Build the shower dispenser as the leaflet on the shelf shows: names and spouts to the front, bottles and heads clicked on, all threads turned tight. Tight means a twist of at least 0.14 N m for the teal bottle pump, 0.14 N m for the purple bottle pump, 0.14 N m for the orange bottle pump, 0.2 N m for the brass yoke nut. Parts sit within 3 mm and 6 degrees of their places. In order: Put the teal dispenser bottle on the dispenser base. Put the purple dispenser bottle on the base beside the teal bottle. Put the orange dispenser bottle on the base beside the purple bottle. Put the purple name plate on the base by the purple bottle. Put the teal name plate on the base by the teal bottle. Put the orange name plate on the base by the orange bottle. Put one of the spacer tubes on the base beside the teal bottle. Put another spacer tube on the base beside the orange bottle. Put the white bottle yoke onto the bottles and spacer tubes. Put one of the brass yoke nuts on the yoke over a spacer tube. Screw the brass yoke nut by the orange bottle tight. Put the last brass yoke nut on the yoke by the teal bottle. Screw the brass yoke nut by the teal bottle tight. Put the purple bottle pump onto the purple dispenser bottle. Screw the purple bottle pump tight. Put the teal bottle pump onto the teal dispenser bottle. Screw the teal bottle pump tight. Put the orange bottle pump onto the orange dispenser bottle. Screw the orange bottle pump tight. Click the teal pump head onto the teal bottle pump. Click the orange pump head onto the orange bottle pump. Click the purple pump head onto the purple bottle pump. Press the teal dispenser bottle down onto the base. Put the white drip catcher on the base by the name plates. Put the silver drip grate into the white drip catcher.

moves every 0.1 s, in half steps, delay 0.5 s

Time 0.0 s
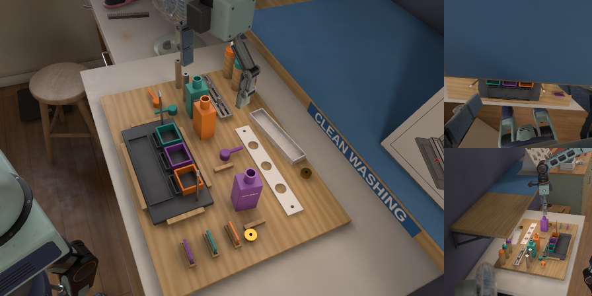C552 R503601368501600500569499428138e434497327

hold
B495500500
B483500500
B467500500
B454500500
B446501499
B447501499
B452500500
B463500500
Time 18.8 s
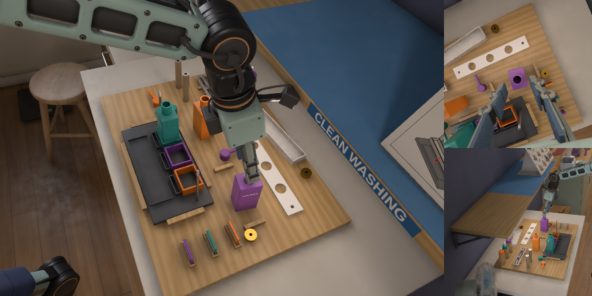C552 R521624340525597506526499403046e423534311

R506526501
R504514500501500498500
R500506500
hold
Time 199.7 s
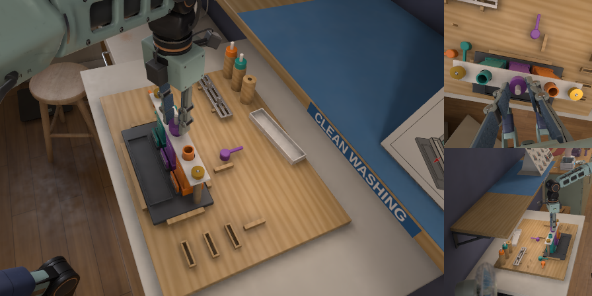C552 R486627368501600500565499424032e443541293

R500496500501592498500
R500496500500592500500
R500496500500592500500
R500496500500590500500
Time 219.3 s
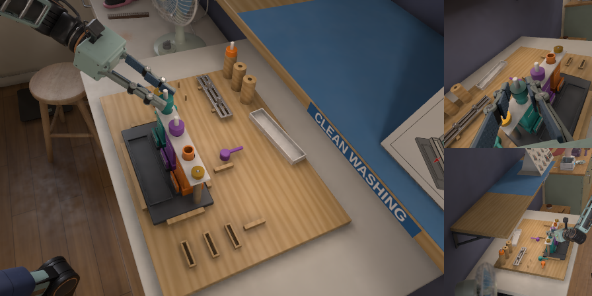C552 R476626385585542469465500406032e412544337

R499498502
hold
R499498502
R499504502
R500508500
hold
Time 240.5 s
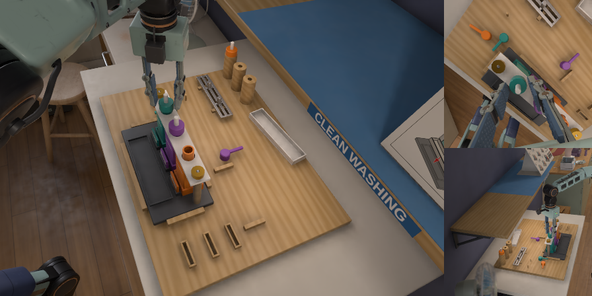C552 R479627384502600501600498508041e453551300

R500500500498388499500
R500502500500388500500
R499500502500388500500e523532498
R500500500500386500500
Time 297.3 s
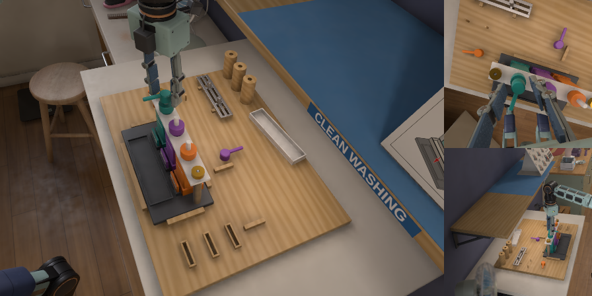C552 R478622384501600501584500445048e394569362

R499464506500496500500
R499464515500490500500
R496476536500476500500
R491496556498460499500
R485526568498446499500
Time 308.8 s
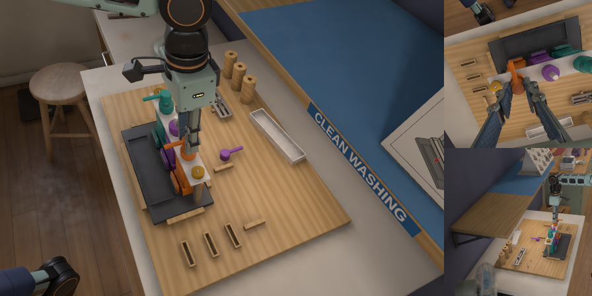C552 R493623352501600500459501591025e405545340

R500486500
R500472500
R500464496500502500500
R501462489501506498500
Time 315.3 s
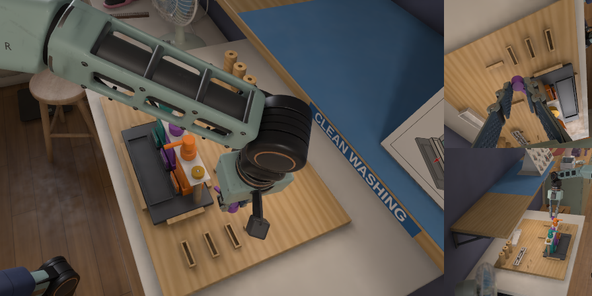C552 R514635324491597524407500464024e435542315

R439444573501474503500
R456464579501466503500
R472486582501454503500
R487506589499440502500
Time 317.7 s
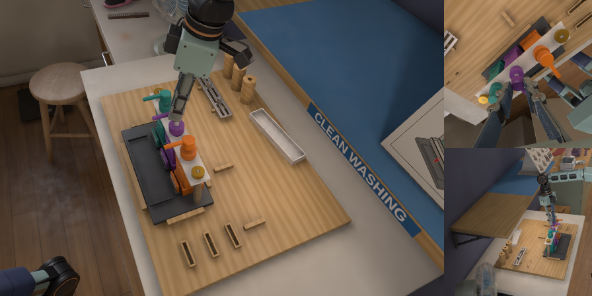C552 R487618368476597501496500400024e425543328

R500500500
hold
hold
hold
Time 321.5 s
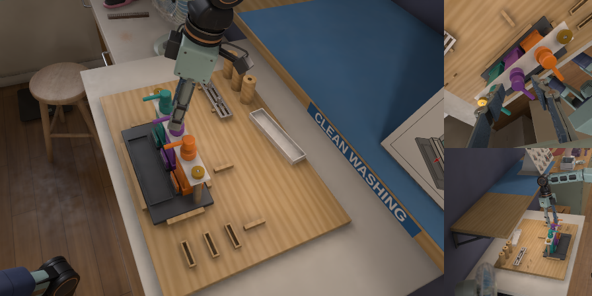C552 R487619368476597501496500400055e426544328

R382488511476554509500
R379492512473560511500
R391496510475564510500
R410500508479566508500
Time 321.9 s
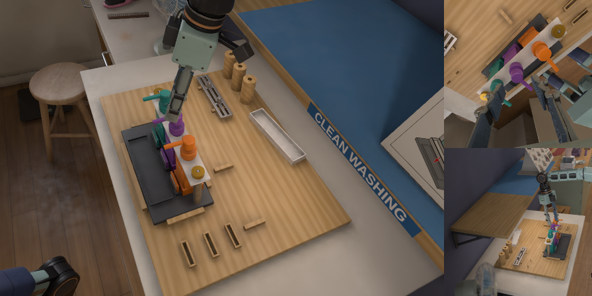C552 R483613368474597499488496401055e421541327

R440506505488570503500
R464516505495574497500
R480528506503574493500
R490540511511570490500
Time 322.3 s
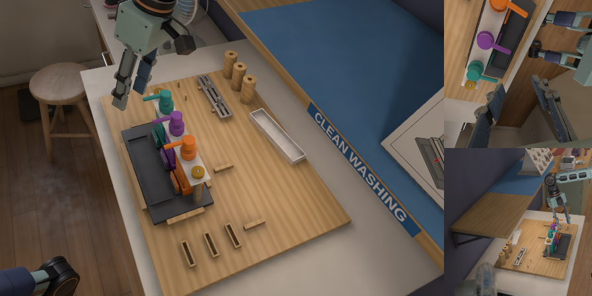C552 R455611371467594494445475420055e408535323

R501550516520568485500
R511554519526566482500
R517554519534560480500
R522550519536552480500
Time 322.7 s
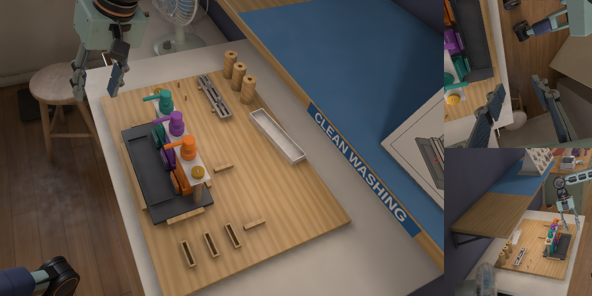C552 R446614372467594506415473456055e401530313

R527540517536548480500
R529528514533544482500
R531516510529540485500
R530508507524538487500
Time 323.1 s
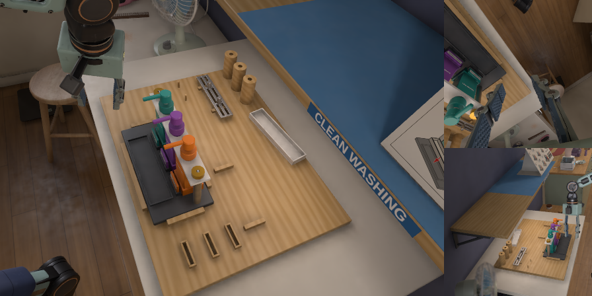C552 R447626376490592537401488505055e397525294

R524502500516532490500e512502479
R519500498511526492500e522504477
R516500499509524495500e530504479
R516502499509526495500e530504488
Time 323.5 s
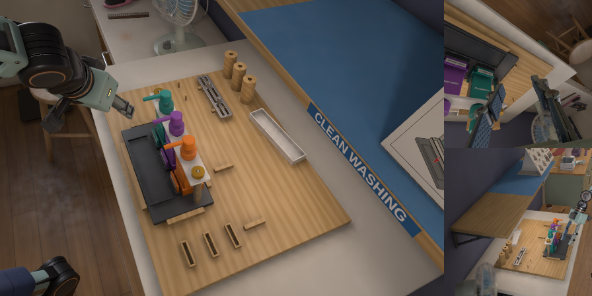C552 R452633379515581556406495532055e396524285

R518506495507534494500e511500514
R521506497506546492500e475496552
R523514493500552487500
R519518492495550482500
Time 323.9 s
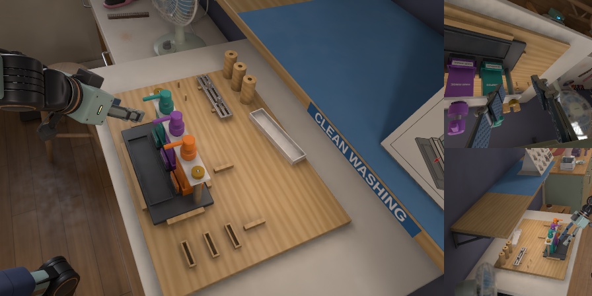C552 R457633380535572560416495555055e401525280

R516522494498542490500
R512520499501532498500
R507512499502518501500
hold
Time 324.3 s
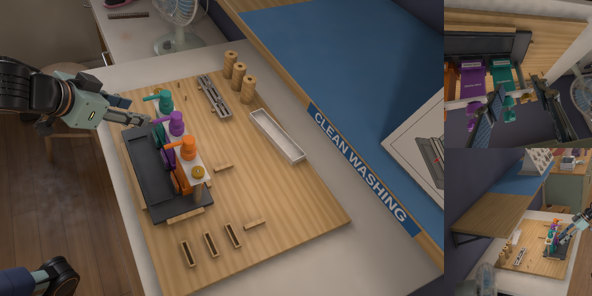C552 R462635378557567548437498578055e396525290

hold
R500500500500500500500
hold
R502502501
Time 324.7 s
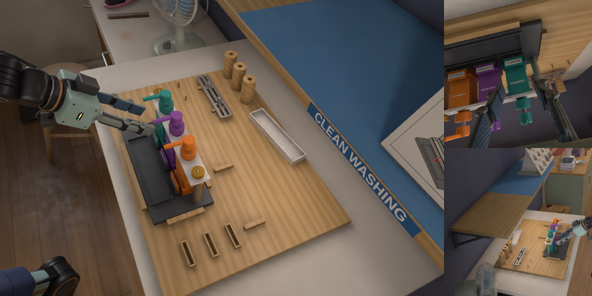C552 R464639378569564532457501590055e381528308

R509508504
R516516508
R520518509
R518518509
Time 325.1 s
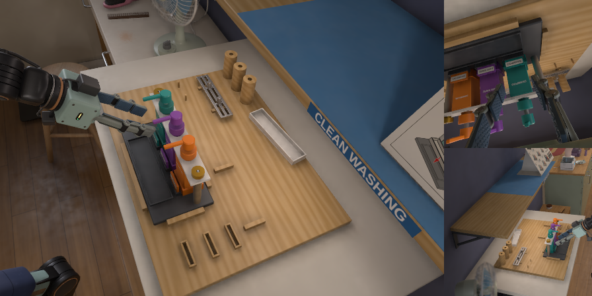C552 R464639378570564532458500591055e381528308

R511512505
hold
hold
hold
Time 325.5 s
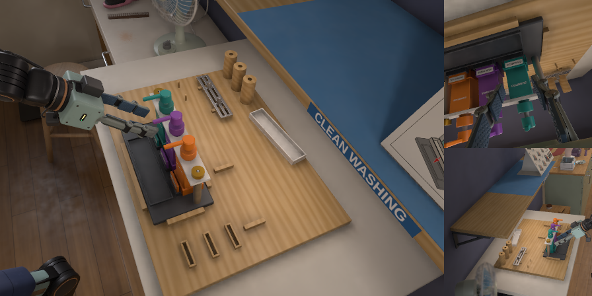C552 R467642379570564532458500591055e379531315

hold
R507504503
R513510506
R516514508502500501500
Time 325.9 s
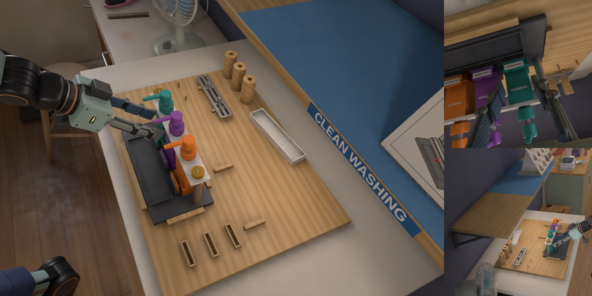C552 R469643380570564532458500591055e379532317

R514514507
R509508504
hold
hold
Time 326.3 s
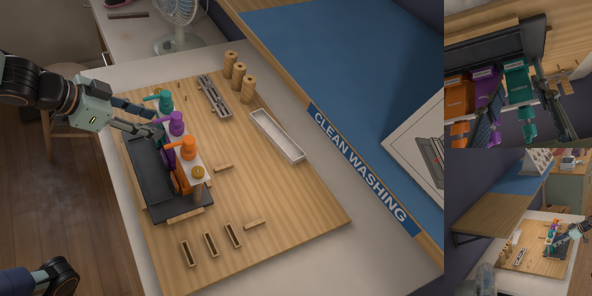C552 R470644380570564532458500591055e379532319

hold
R500500500500500500483
hold
hold
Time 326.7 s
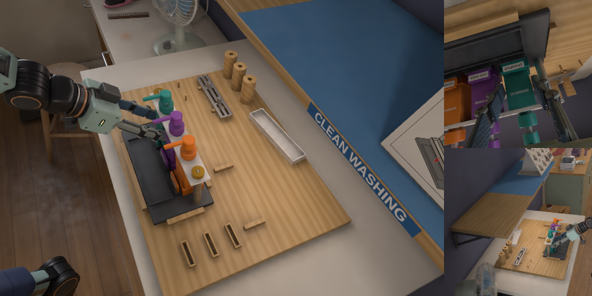C552 R472646381569564532458499591055e381533322

hold
hold
hold
R500502500
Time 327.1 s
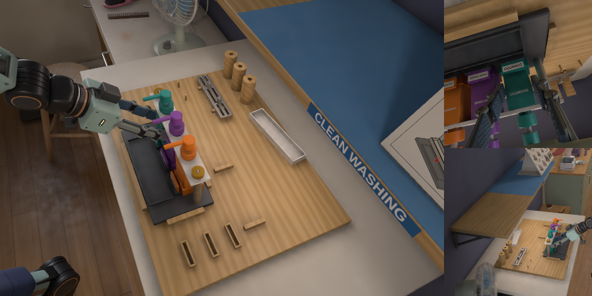C552 R472646381569564532458499591050e381533322

R500506500
R500510500
R500516500
R498520499
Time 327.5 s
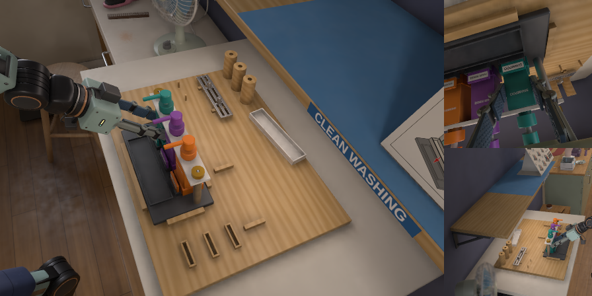C552 R472646381569564532458499591049e381533322

R498524499
R498530499
R498534499
R502502501498500504500
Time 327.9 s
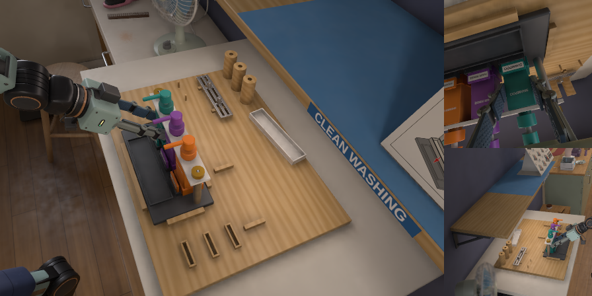C552 R472646381570563532458500591049e381534323

hold
hold
hold
hold
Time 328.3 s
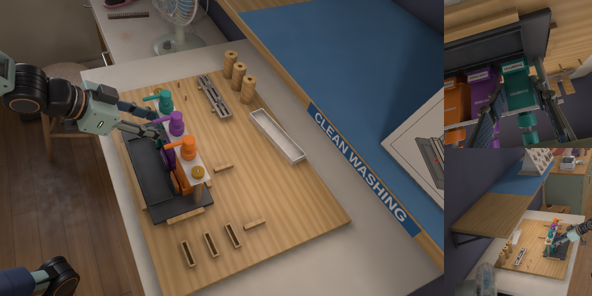C552 R472646381572561533458500591049e382534324

hold
R500502500499500506500
hold
hold
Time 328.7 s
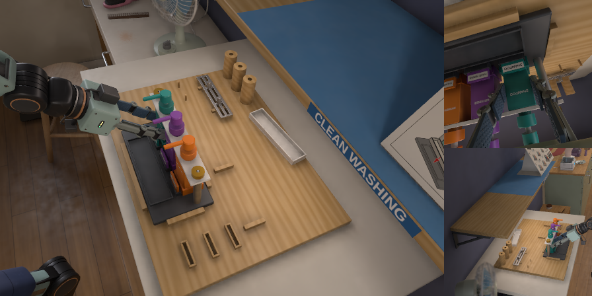C552 R472646381571562533458500591048e382533322

R500502500499502502500
hold
R500502500499502502510
R500502500499502502506
hold
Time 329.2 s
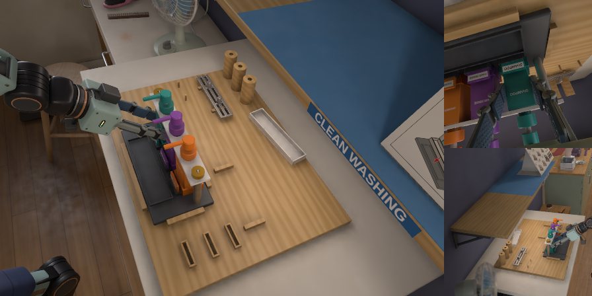C552 R472646381570564533457500590048e382533321

hold
R495494496
R484484492
R473472487
R464464483501500498500
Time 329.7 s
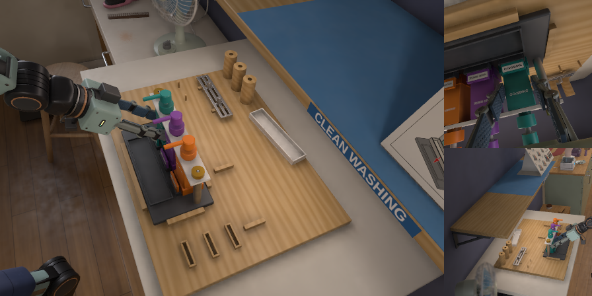C552 R472646381569564533458500591055e382533322

R459462489500500500500
R460464510496500503500
R463466545495498506500
R467466584493496510500
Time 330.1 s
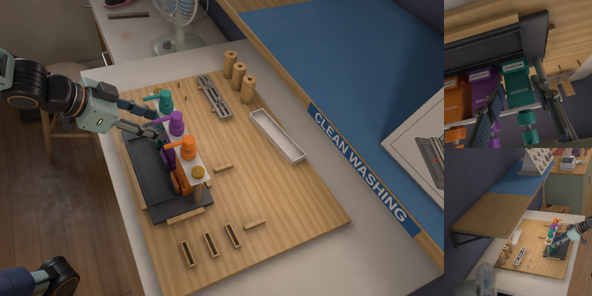C552 R469643380569564533458499591055e380531316

R474468603493496510500
R479476605495494511500
R498482594495494511500
R528482582495494511500
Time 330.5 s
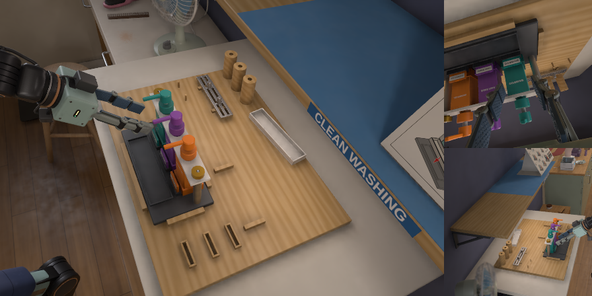C552 R461636381568566532458500591055e383527305

R550482572497494512500
R561484562497494512500
R570496540497494507500
R580514513498496504500
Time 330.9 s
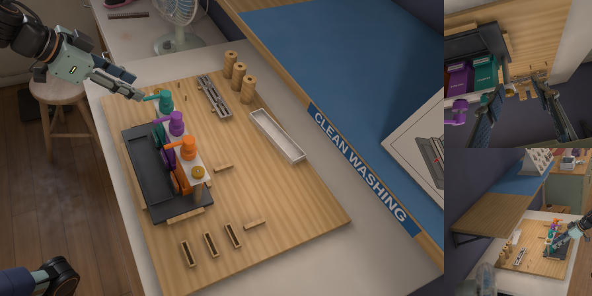C552 R456629402562572531455501589055e382531316

R595530492501498503500
R610542483501498503500
R618548480499496502500e571526527
R618548480499496502500e577530523
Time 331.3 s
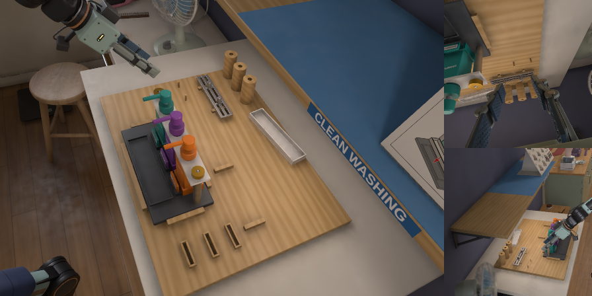C552 R467625417555578530452501587055e392535326

R619546479499498502500e587536517
R620546479499498502500e592542510
R615546481501498503500e592546506
R603544482501498503500e590546496
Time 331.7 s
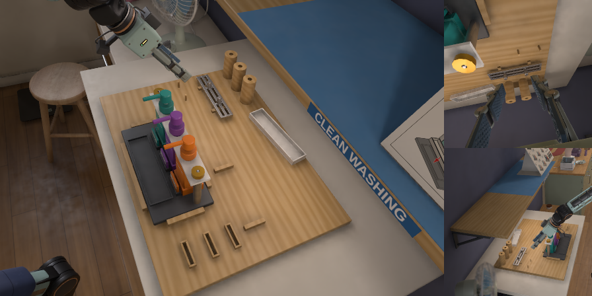C552 R489633415553580530450501587055e406540333

R583534484e576538489
R558522490e553528490
R530510497500500500500e530516492
hold
